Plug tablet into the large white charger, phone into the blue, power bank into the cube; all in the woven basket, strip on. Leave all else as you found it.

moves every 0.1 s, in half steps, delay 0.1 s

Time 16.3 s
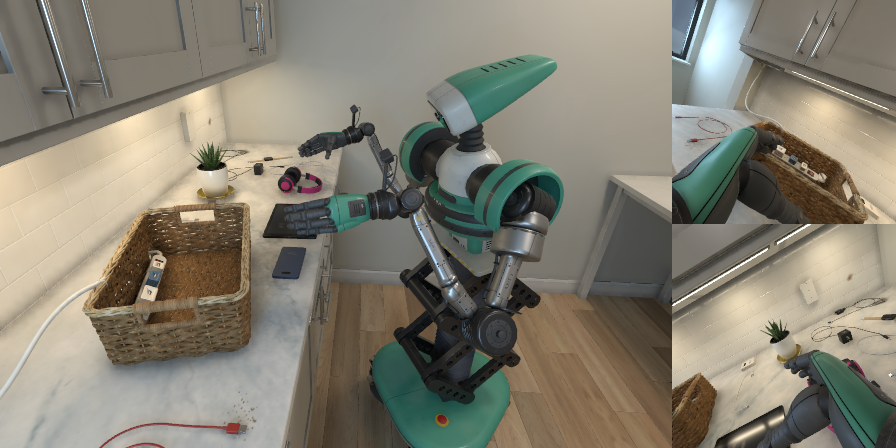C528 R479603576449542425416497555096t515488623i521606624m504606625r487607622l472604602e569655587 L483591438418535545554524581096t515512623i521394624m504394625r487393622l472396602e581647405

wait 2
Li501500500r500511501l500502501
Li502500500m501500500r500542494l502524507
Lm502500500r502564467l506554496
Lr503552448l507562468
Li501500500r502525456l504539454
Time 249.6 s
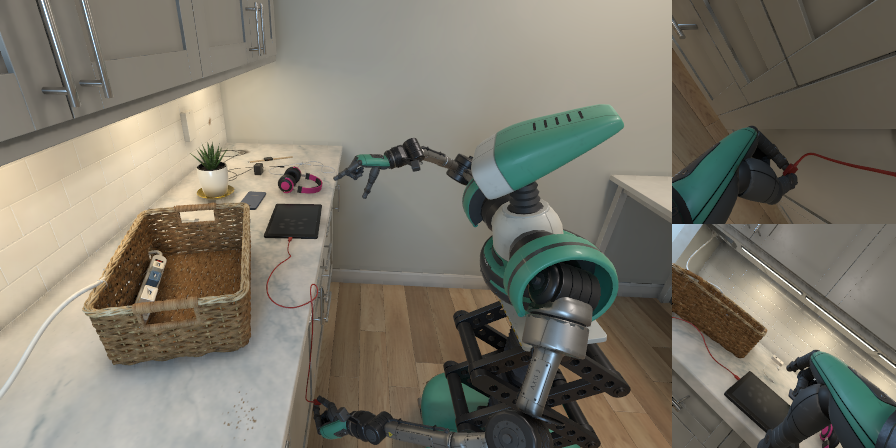C528 R510612521443582489420442484069t515490624i515604624m506544574r490540566l479539560e617618582 L490738425459517590560431541000t519463624i516446626m507455563r490457556l478458551e589670356

L552442469478512504500
L534436478469518505500
L521438484468520506500
L516438486467520504500e483438453
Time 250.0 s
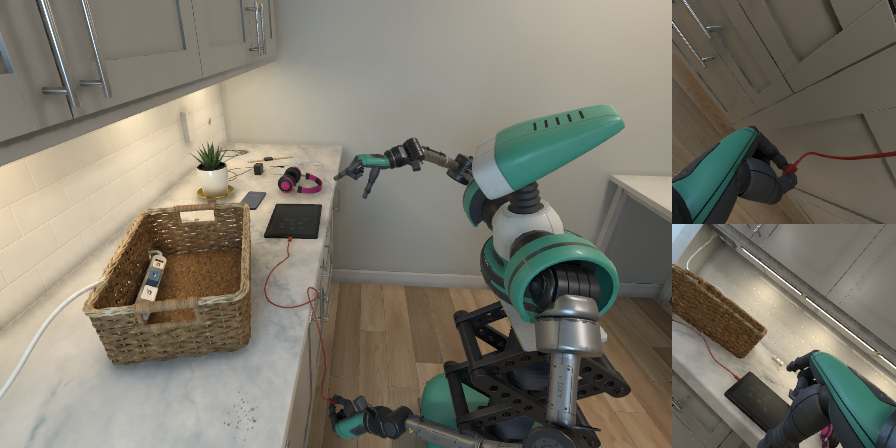C528 R511612521443582489420442484069t515490624i515604624m506544574r490540566l479539560e617618582 L500727419466531589565440546000t519462624i516446626m507455563r490457556l478458551e595661344

L515440489467520504500e479436459
L512440488468520506500
L510440489468520506500
L511440490468520506500t501478491i505524489
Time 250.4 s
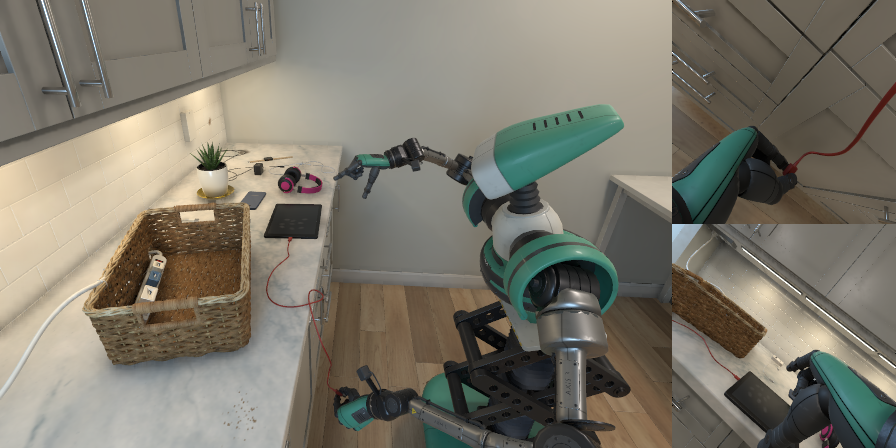C528 R510612521443582490420442484069t515490624i515604624m506544574r490540566l479539560e617618582 L502716417476549584573453549000t519462624i516446626m507455563r490457556l478458551e592651338

L509440491469522505500
L507440492470524507500
L504438494474526510500
L503440497477528513500
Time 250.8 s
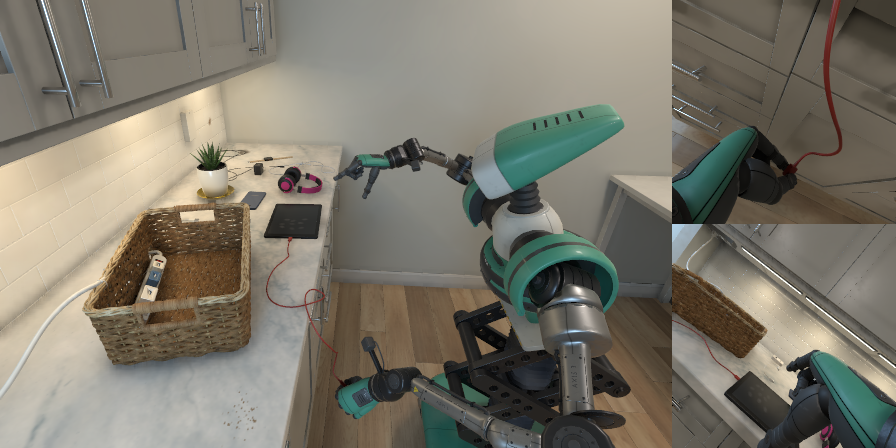C528 R510612521443582489420442484069t515490624i515604624m506544574r490540566l479539560e617618582 L505703414486568572584469545000t518463624i516446626m507455563r490457556l478458551e590639333

L501442497480530514500
L499444498483530515500
L497444499485532516500
L496446502487534515500
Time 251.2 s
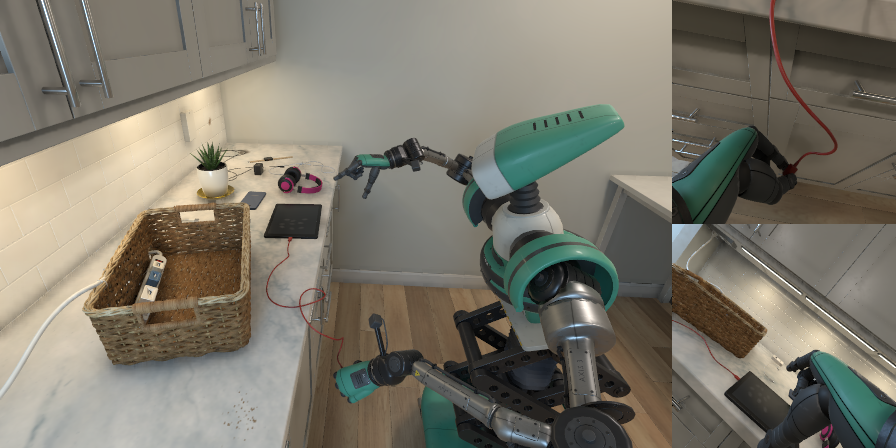C528 R510612521443582489420442484069t515490624i515604624m506544574r490540566l479539560e617618582 L505691413494577563594484529000t518463624i516446626m507455563r490457556l478458551e590631330

L496446500489534514500t500478491
L495446503490532516500
L494448501488532517500
L496448502488534517500
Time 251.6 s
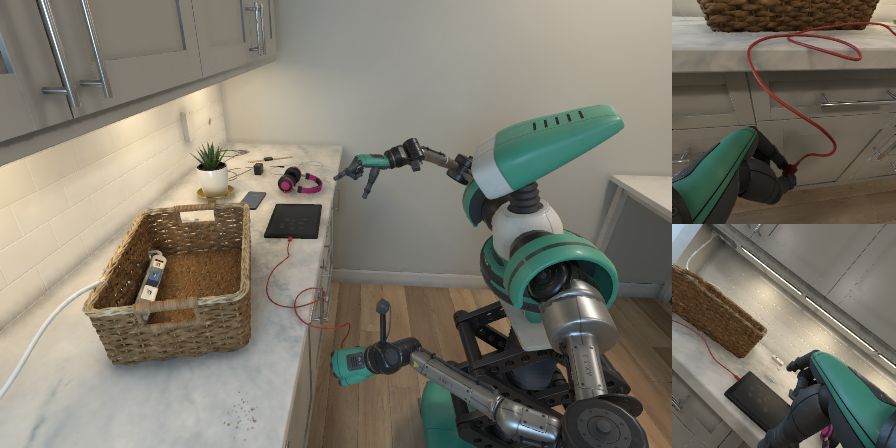C528 R510612521443582489420442484069t515490624i515604624m506544574r490540566l479539560e617618582 L505680413499582557600496507000t516462624i516446626m507455563r490457556l478458551e590627329

L496448502490534516500
L496448502489534514500
L495450504489534514500
L495452504490534516500
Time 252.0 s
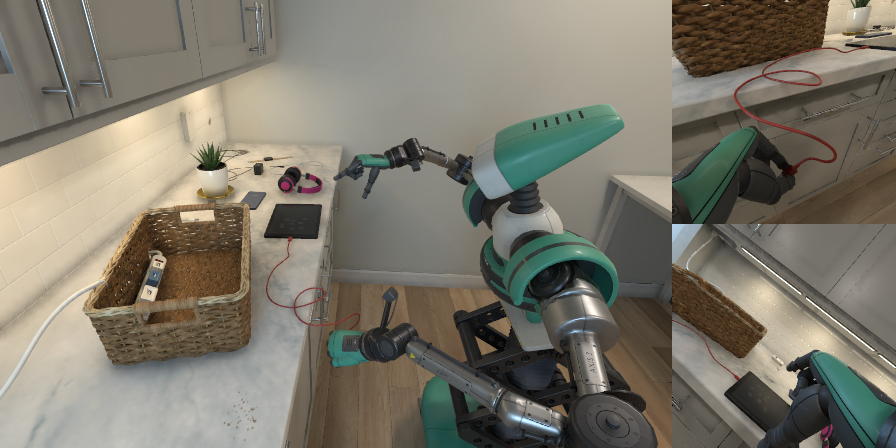C528 R511612521443582489420442484069t515490624i515604624m506544574r490540566l479539560e617618582 L504669413503587549598507482000t515462624i516446626m507455563r490457556l478458551e590624329

L495454504490534516500
L498456505489536514500
L499458507491536513500
L496460506492536515500
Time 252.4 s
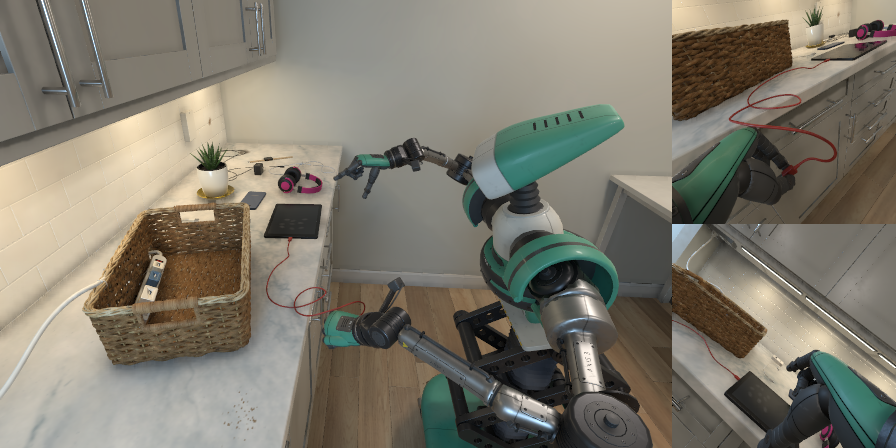C528 R511612521443582489420442484069t515490624i515604624m506544574r490540566l479539560e617618582 L503661414505591542591513460000t515462624i516446626m507455563r490457556l478458551e588625330

L495462509491534513500
L495462509492534512500
L497462508492536512500
L497462508492536512500e467504515
